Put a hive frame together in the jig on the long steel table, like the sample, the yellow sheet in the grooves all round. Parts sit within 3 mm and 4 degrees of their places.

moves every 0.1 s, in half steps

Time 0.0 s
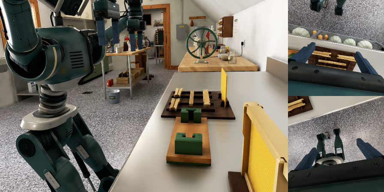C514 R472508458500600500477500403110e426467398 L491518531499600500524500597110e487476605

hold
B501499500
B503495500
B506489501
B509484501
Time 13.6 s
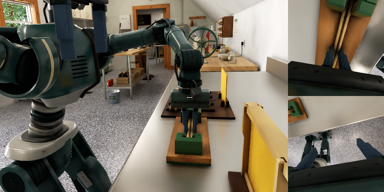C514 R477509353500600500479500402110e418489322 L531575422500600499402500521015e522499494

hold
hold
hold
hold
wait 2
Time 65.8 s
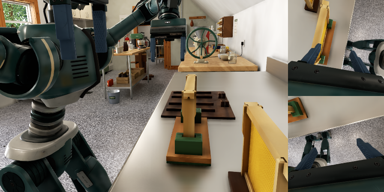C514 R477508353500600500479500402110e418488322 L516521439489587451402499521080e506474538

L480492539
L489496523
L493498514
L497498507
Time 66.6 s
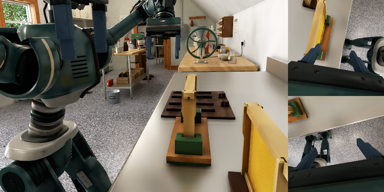C514 R477509353500600500479500402110e418488322 L513520444489587452402499521080e503475544

hold
hold
hold
hold
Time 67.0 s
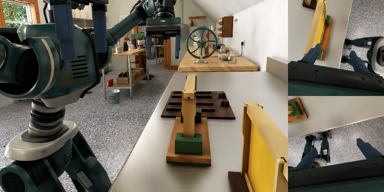C514 R477509353500600500479500402110e418488322 L513520444489587452402499521080e503475544

done
